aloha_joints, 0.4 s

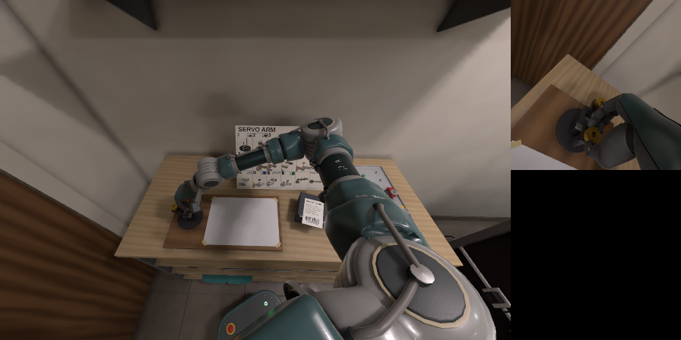R joints 77 37 -102 104 60 -38 23, 504 18 122, 0 0 -100, 56 83 -1, 19, tips 15 31 124, 24 64 125, 6 64 125, -10 42 56, -22 41 51. Torso joints 785. Base. Head -29 50. Camera 122 -40 702, 56 -31 -77, -49 -87 0
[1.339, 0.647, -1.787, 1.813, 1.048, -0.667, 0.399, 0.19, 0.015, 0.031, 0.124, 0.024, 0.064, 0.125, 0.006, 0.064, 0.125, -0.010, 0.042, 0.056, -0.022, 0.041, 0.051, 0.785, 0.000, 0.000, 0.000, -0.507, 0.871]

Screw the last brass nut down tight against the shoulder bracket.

[1.150, 0.563, -1.606, 1.927, 0.524, -1.217, 1.273, 0.04, 0.017, 0.043, 0.120, 0.023, 0.057, 0.123, 0.006, 0.058, 0.122, -0.010, 0.042, 0.057, -0.021, 0.041, 0.052, 0.785, 0.000, 0.000, 0.000, -0.506, 0.872]
